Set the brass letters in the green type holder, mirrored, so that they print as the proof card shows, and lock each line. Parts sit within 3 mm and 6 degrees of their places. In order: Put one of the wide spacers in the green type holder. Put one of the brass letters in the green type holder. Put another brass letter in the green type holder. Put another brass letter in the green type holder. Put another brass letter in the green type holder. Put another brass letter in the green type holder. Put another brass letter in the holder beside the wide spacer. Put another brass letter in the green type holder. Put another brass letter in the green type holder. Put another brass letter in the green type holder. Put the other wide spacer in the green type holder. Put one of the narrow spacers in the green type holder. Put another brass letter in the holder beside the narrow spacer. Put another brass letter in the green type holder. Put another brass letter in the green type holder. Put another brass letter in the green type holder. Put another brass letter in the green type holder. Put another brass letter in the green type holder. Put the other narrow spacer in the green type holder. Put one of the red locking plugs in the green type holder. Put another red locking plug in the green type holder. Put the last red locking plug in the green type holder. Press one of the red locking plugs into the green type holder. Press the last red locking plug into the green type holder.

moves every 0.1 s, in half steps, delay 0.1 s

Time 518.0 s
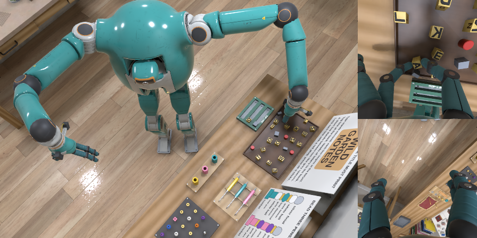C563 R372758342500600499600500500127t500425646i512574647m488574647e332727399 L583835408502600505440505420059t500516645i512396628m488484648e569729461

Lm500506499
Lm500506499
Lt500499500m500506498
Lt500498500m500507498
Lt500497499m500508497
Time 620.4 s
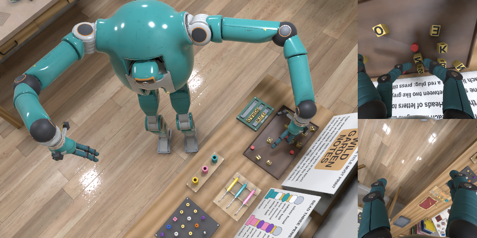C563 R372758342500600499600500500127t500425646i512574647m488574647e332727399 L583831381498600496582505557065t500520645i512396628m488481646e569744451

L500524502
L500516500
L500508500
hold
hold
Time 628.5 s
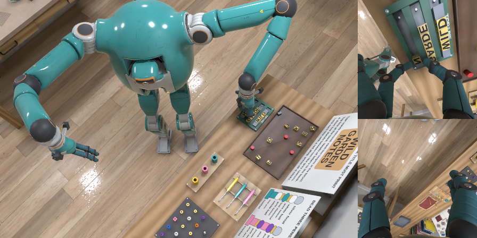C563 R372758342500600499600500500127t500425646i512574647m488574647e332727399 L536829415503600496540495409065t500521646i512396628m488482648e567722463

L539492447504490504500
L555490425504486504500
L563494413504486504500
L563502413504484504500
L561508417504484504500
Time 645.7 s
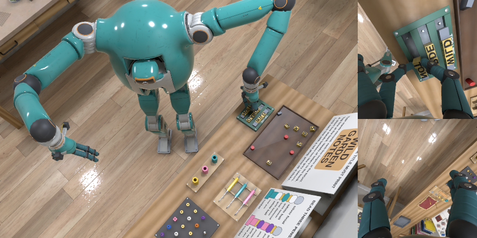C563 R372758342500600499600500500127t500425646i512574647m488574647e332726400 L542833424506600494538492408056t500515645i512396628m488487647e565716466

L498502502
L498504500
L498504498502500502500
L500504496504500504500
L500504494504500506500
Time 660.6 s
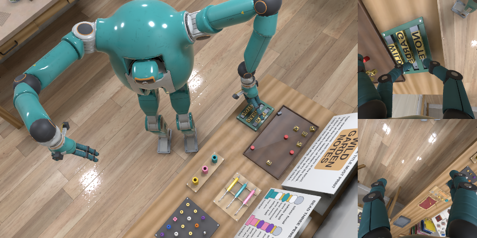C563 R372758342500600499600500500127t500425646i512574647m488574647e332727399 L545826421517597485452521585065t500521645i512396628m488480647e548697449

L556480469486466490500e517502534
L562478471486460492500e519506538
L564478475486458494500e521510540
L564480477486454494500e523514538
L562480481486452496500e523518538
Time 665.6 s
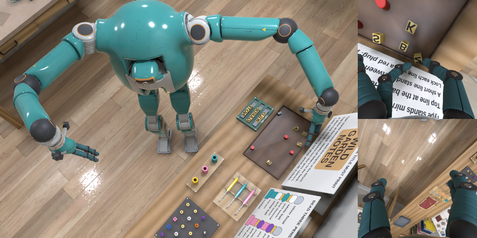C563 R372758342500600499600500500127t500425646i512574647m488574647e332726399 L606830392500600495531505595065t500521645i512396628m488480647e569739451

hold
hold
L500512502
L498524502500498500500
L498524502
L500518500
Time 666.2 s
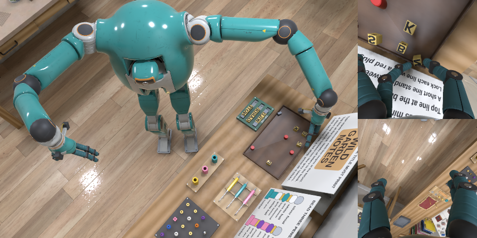C563 R372758342500600499600500500127t500425646i512574647m488574647e332727399 L606833393500600495531504595065t500521645i512396628m488480647e569740450

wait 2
L500500500
hold
Lt500495500m500504500
hold
Lm500504500
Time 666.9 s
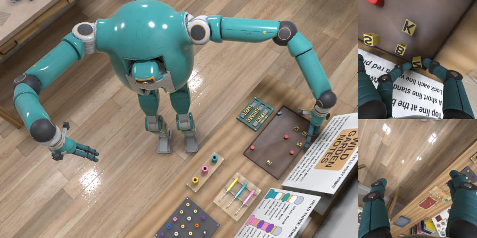C563 R372758342500600499600500500127t500425646i512574647m488574647e332726399 L606835393500600495530505595062t500518645i512396628m488482647e569741450

Lm500505500
Lm500505499
Lm500505499
Lt500498500m500506499
Lt500497500
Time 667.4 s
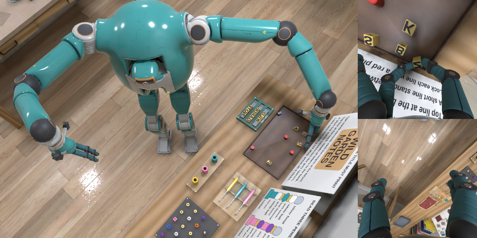C563 R372758342500600499600500500127t500425646i512574647m488574647e332726399 L606835393500600495531505595058t500516645i512396628m488486647e569741450

Lt500496500m500506499
Lt500495499m500507497
Lt500494498m500508497
hold
hold
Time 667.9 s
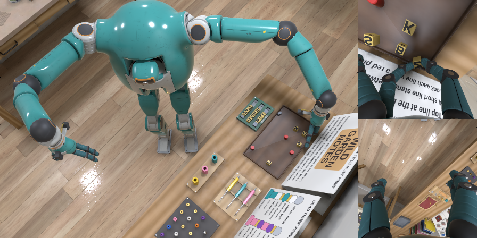C563 R372758342500600499600500500127t500425646i512574647m488574647e332727399 L606835393500600495531505595057t500515646i512396628m488487647e569741450

L500488500
L500476500
L498466500
L494466502500504500500
L482474510502520500500
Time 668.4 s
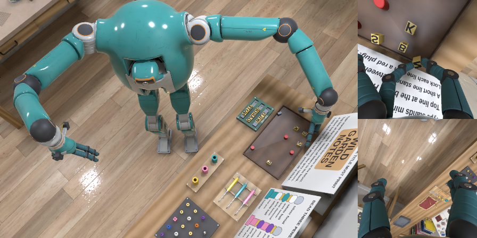C563 R372758342500600499600500500127t500425646i512574647m488574647e332726399 L605829393500600495532505595057t500515646i512396628m488487647e569737452

L466486521502542500500
L445490535502572500500
L425488547504598500500
L417488553506608498500
L417490551504608498500
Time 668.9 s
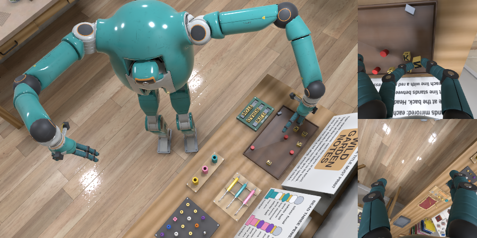C563 R372758342500600499600500500127t500425646i512574647m488574647e332726399 L589825403500600498587501550057t500515646i512396628m488487647e568725462

L417494551504608498500
L417498553502608498500e487460538
L415502553502608498500e489468538
L417504551500608498500
L423506547500600498500
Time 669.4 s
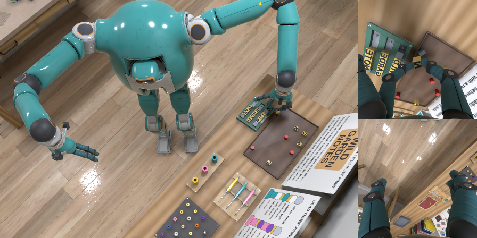C563 R372758342500600499600500500127t500425646i512574647m488574647e332726400 L569825416503600499592497460057t500515646i512396628m488487647e565716471

L433508543500586498500
L450504531498564500500
L468506521498540502500
L484516508500520502500
L494524500
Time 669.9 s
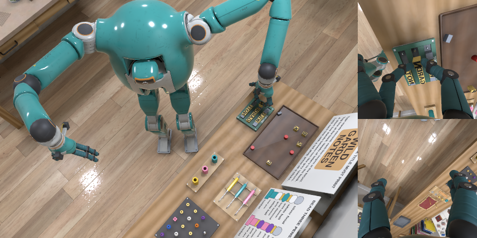C563 R372758342500600499600500500127t500425646i512574647m488574647e332726400 L555828425503600496550495414057t500515646i512396628m488487647e563712475

L498520498
hold
L500502500
hold
hold
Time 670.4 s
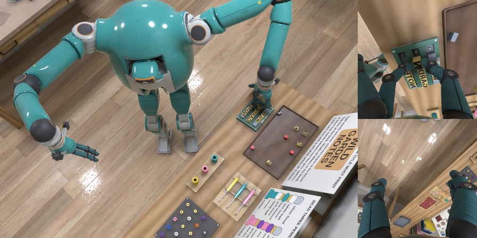C563 R372758342500600499600500500127t500425646i512574647m488574647e332726400 L555831425502600496550495414057t500515646i512396628m488487647e564714473

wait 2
L500500500498500498500
L502504502498504496500
L502506502498504496500
L502506502
L500504500
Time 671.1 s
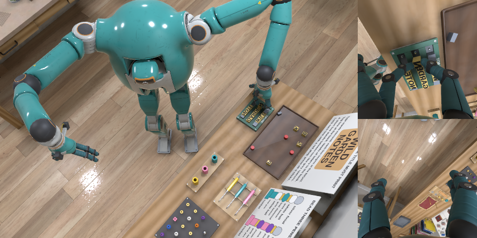C563 R372758342500600499600500500127t500425646i512574647m488574647e332726400 L555831425505600494549493413057t500515646i512396628m488487647e564714473

L500506500
L498504500
L496502502
L496502500
L498504498
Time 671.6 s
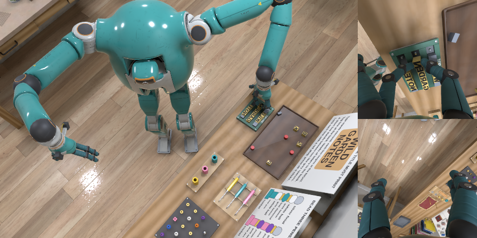C563 R372758342500600499600500500127t500425646i512574647m488574647e332726400 L555833425505600494549493413057t500515646i512396628m488487647e564715472

L498506496502500502500
L500506496504500504500
L500504496
hold
hold
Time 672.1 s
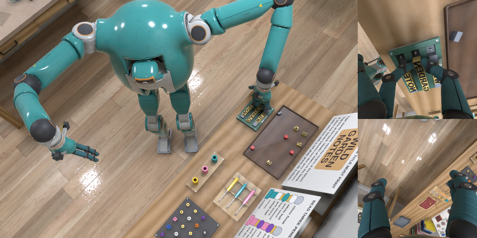C563 R372758342500600499600500500127t500425646i512574647m488574647e332726400 L555834424503600496549495413057t500515646i512396628m488487647e565716471

Lt500505500m500496500
Lt500504498
hold
Lt500506500m500496500
Lt500503501
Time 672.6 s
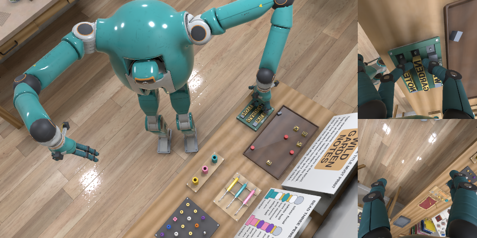C563 R372758342500600499600500500127t500425646i512574647m488574647e332726400 L555834424503600496549495413062t500519644i512396628m488483647e565716471

hold
Lt500501502
Lt500501502
Lt500501502
hold
Lt500503500
Lt500504499
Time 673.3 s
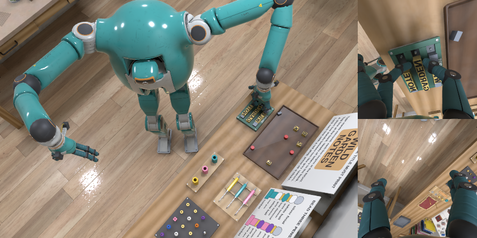C563 R372758342500600499600500500127t500425646i512574647m488574647e332726400 L554834424503600496549495413064t500520646i512396628m488481647e565716471

hold
L500494500t500505499
L502488498
L502482498t500502500
L504480494t500498501
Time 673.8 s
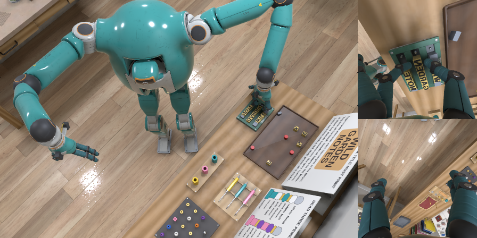C563 R372758342500600499600500500127t500425646i512574647m488574647e332726400 L555832424503600496549495413068t500524645i512396628m488481647e564715472

L516484480502498502500m500500499
L531490459
L551494433502496502500t500498500
L567494413504494502500
L574494403504492504500
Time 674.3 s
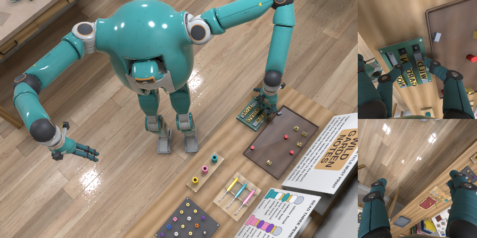C563 R372758342500600499600500500127t500425646i512574647m488574647e332726400 L561829416502600497551497414066t500522645i512396628m488481647e565717470

L574498403504492504500
L574502403504492502500
L574506405504492502500
L571510409502494502500e493564416
L561512421502494500500e485560418
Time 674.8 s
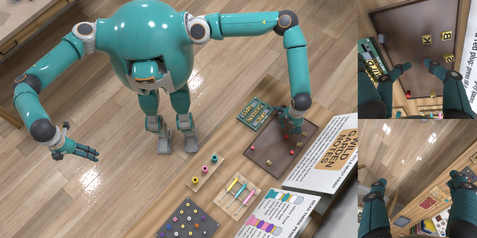C563 R372758342500600499600500500127t500425646i512574647m488574647e332726400 L583828387496600502557504418065t500521645i512396628m488481647e568738448

L545508443502496500500e483548436
L529506468
L516506484500498498500
L508504494
hold
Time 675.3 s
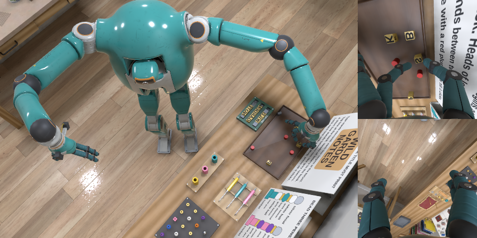C563 R372758342500600499600500500127t500425646i512574647m488574647e332726400 L591831375495600503559506420065t500521645i512396628m488481647e565746437

hold
hold
L500510500
L500518502
L500520502
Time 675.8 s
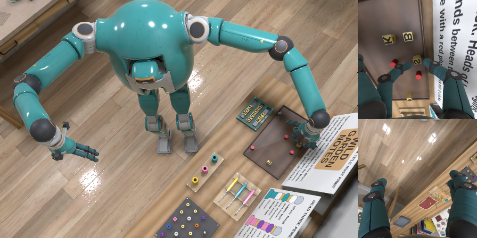C563 R372758342500600499600500500127t500425646i512574647m488574647e332726400 L591833376495600503560505420065t500521645i512396628m488481647e565747437

L502516500
L500508500
hold
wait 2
Lt500495500m500503501
hold
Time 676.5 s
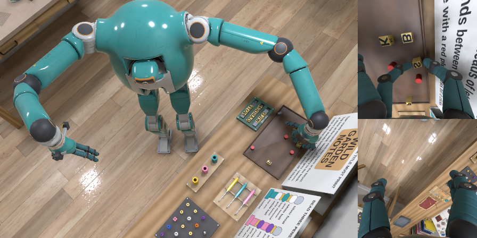C563 R372758342500600499600500500127t500425646i512574647m488574647e332726400 L592835376495600503560505420065t500521645i512396628m488481647e565748436

Lm500503501
Lm500505500
Lm500505499
Lm500506499
Lt500499500m500506499
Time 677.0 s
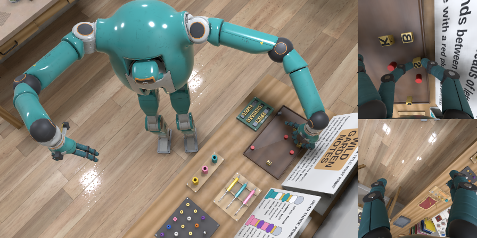C563 R372758342500600499600500500127t500425646i512574647m488574647e332726400 L592835376495600503560505420058t500516646i512396628m488485648e565748436

Lt500498500m500506499
Lt500497499m500507498
Lt500495498m500508497
Lt500494498
Lt500493497m500508497
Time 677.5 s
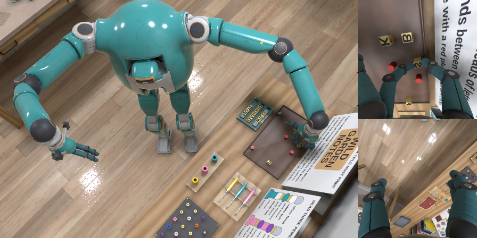C563 R372758342500600499600500500127t500425646i512574647m488574647e332726400 L592835376495600503560505420057t500516646i512396628m488487648e565748436

hold
L500490500
L500478500
L500468502
L496466506500502500500
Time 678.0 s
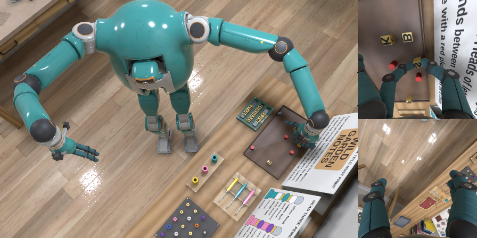C563 R372758342500600499600500500127t500425646i512574647m488574647e332726400 L592832376495600503560505420056t500515645i512396628m488487648e565746438

L480474520500504498500
L465484543498504498500
L447490567498506498500
L433488583498508496500
L424490595496510496500
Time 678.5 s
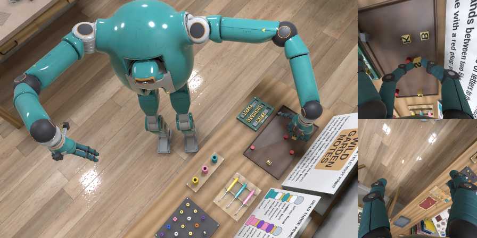C563 R372758342500600499600500500127t500425646i512574647m488574647e332726400 L583826387498600502556503417056t500515645i512396628m488487648e568733453

L416492603496512496500
L410496609496512496500
L410502609496512498500
L414506603498512498500
L421508593498510498500
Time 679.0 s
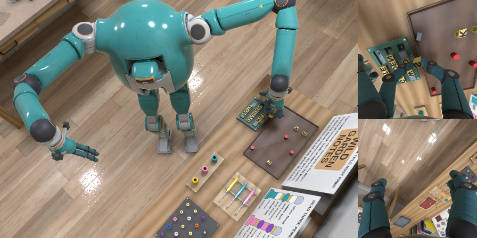C563 R372758342500600499600500500127t500425646i512574647m488574647e332726400 L560825415504600497547496412056t500515645i512396628m488487648e564715472

L437508575498508498500
L457506551498506500500
L476512526
L490524508500502500500
L496524500
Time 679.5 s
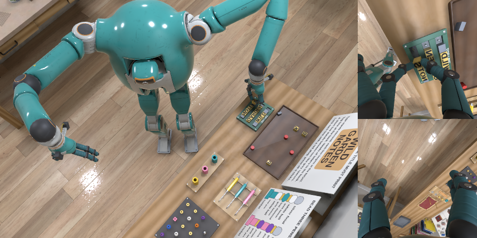C563 R372758342500600499600500500127t500425646i512574647m488574647e332726400 L548828430506600495542493409056t500515645i512396628m488487648e563711474

L498514498
hold
hold
hold
hold
